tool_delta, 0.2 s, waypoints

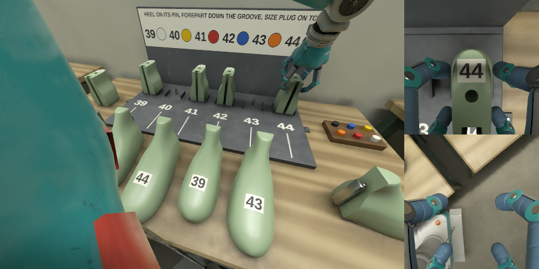R 443 86 -142, 25 95 19, -14 23 -96, 65, tips 0 -40 123, 39 0 123, 0 39 123, -39 0 123. L 291 193 452, 9 94 34, 87 -24 44, 59, tips 0 36 123, 36 0 123, 0 -36 123, -36 0 123. Base. Head 51 43. Camera 311, 0 68 73, 100 0 0

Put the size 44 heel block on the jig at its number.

R500500500500500500501t500500500i500500500m500500500r500500500 L500500500500500500508t500504500i505500500m500496500r495500500 B500500500
